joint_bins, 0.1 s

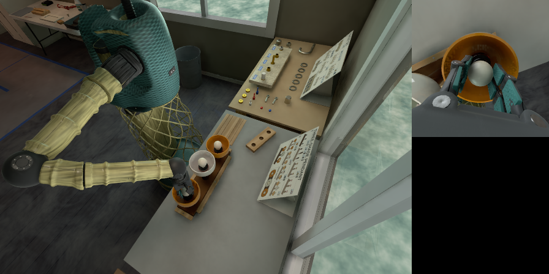R joints 129 84 21 126 -107 -64 89, 480 -474 177, 1 -2 -100, -71 -70 1, 45. Torso joints 826. Base. Camera 828 -752 1144, -33 51 -80, 90 43 -10

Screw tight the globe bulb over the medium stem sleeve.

128 131 129 128 127 127 167 89 128 128 128 128
